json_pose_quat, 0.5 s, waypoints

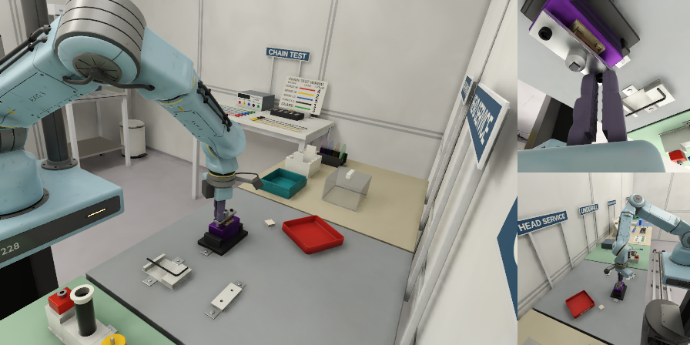R 433 297 93, 1 0 -100, 86 -51 1, 6. Camera 824 -240 498, -44 81 -39, 85 51 10
{"arm": {"position": [0.433, 0.297, 0.093], "rotation": [0.001, 0.868, 0.496, 0.003], "gripper": 0.006}}

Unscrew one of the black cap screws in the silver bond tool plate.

{"arm": {"position": [0.434, 0.296, 0.092], "rotation": [0.002, 0.856, 0.516, 0.001], "gripper": 0.021}}
